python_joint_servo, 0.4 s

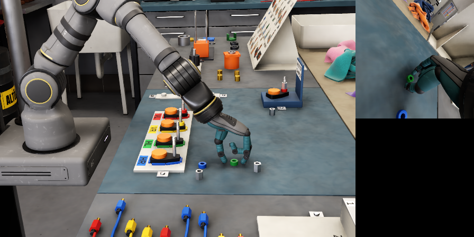R joints -9 31 -43 101 67 35 -70, 535 -177 14, 0 0 -100, 100 -8 0, 17, tips 13 19 104, 13 60 106, 5 37 63. Torso joints 471. Base. Camera 504 -1091 469, -9 93 -37, 100 8 -4
arm.servo_j([-0.148, 0.543, -0.747, 1.767, 1.167, 0.606, -1.222])
arm.gripper.move(0.017)
arm.move_thumb(0.013, 0.019, 0.104)
arm.move_index(0.013, 0.060, 0.106)
arm.move_middle(0.005, 0.037, 0.063)
torso.move(0.471)
base.move(0.000, 0.000, 0.000)

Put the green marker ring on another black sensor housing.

arm.servo_j([-0.147, 0.545, -0.743, 1.770, 1.174, 0.602, -1.228])
arm.gripper.move(0.010)
arm.move_thumb(0.013, 0.023, 0.105)
arm.move_index(0.013, 0.054, 0.106)
arm.move_middle(0.005, 0.037, 0.062)
